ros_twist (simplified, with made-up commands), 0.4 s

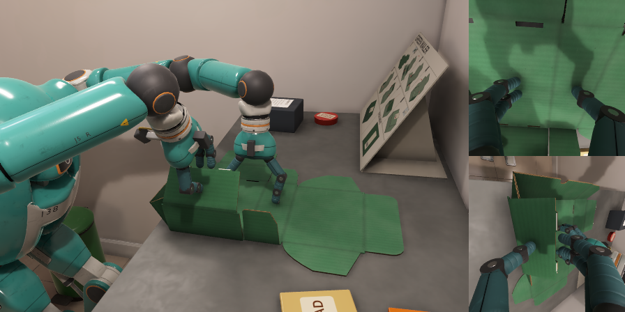R 575 -88 980, 1 52 -85, 0 85 52, 35, tips 0 -26 145, 12 26 147, -12 26 147. L 645 28 870, -2 -17 -99, 100 0 -2, 80, tips 0 48 146, 12 -49 146, -12 -48 147. Base. Camera 829 -660 1321, -28 85 -44, 96 28 -7

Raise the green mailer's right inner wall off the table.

right_twist: {linear: {x: 0.001, y: 0.062, z: 0.096}, angular: {x: -0.16, y: 0.00, z: 0.00}}
right_gripper: {position: 0.034}
right_thumb: {thumb_x: 0.000, thumb_y: 0.000, thumb_z: 0.000}
right_index: {index_x: 0.000, index_y: 0.000, index_z: 0.000}
right_middle: {middle_x: 0.000, middle_y: 0.000, middle_z: 0.000}
left_twist: {linear: {x: 0.000, y: 0.000, z: 0.000}, angular: {x: 0.00, y: 0.00, z: 0.00}}
left_gripper: {position: 0.080}
left_thumb: {thumb_x: 0.000, thumb_y: 0.003, thumb_z: 0.001}
left_index: {index_x: 0.000, index_y: 0.001, index_z: 0.003}
left_middle: {middle_x: 0.000, middle_y: 0.000, middle_z: 0.000}
cmd_vel: {linear: {x: 0.000, y: 0.000}, angular: {z: 0.000}}
